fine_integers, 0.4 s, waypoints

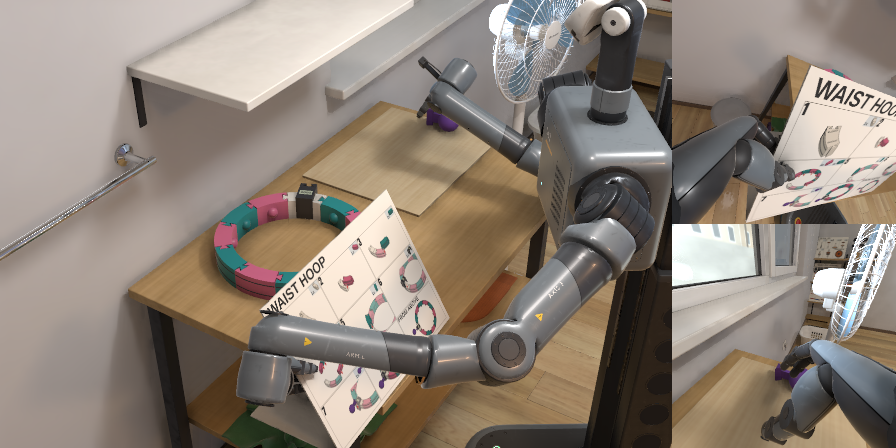R 288 -705 118, 48 -28 -83, -52 -85 -1, 74, tips 17 1 124, 28 92 124, 6 92 125, -13 40 67. L 581 301 148, -67 -55 -50, -74 44 51, 0, tips 17 -39 124, 24 -52 125, 6 -53 124, -13 -54 121. Camera 510 1409 1205, 1 -82 -57, -100 0 -2
28750,-70526,11785,27663,-7788,8368,7436,1668,121,12363,2773,9221,12442,560,9194,12451,-1309,4008,6682,58072,30112,14803,12808,-16562,375,0,1724,-3932,12383,2392,-5232,12550,560,-5325,12409,-1320,-5405,12101

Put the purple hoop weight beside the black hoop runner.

23008,-76293,11009,24177,-10325,10492,7467,1677,100,12360,2742,9228,12439,560,9191,12452,-1312,3938,6661,58065,30105,14840,12820,-16548,358,0,2419,-7122,10789,2190,-3202,11640,560,-4428,11918,-1417,-5073,11971
